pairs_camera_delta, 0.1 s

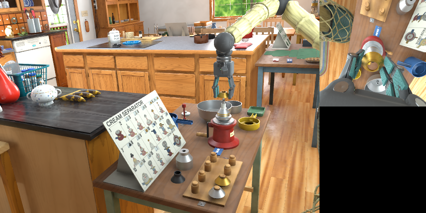R 292 -60 1343, 7 94 34, -90 -9 43, 54. Base. Camera 668, -7 -94 -34

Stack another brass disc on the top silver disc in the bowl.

position x=+1 y=+6 z=+5 rotation rx=+0.3 ry=+0.0 rz=+0.0 grip=-4 | base forward=+0 left=+0 turn_left=+0.0
